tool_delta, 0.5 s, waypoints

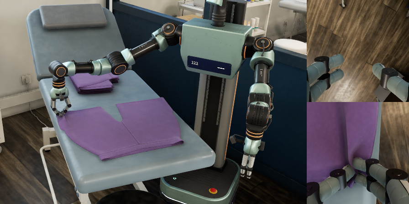R -418 896 1693, 0 100 0, -91 0 -42, 0, tips 0 -13 145, 12 0 145, -12 1 145. L 397 834 1186, 0 100 0, 40 0 92, 39, tips 0 29 145, 12 -28 146, -12 -28 146. Base. Camera 913, 2 43 90, 100 -5 0

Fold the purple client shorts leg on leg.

R500499491t500530482i500479488m500479488 L501499500500500500501t500500500i500500500m500500500 B500500500
